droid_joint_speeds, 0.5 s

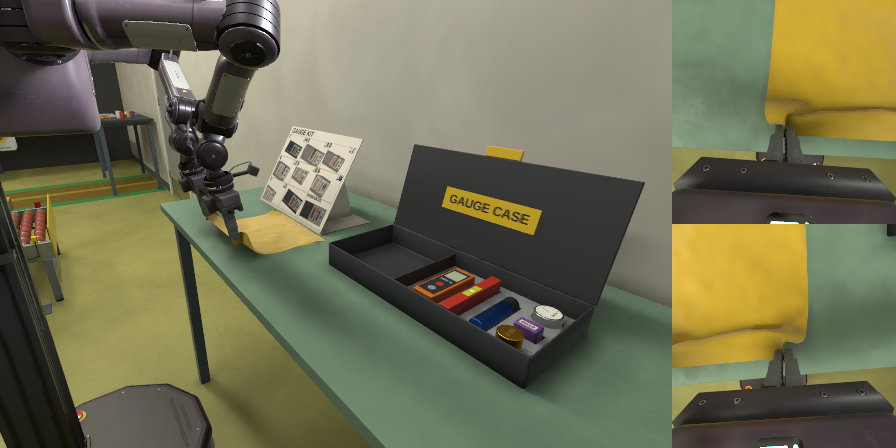R joints 91 32 -126 118 -56 -25 -9, 366 -124 879, 16 0 -99, 0 -100 0, 3. L joints 92 23 -127 116 -56 -23 -2, 364 90 879, 17 0 -99, 0 -100 0, 3. Torso joints 820. Base. Camera 84 -957 1229, 54 76 -36, 81 -58 1

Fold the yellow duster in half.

[-0.31, 0.03, -0.03, 0.09, 0.04, -0.33, 0.03, 0.61, -0.30, 0.00, -0.02, 0.08, -0.01, -0.31, 0.07, 0.61, 0.002, 0.000, 0.000, 0.000]
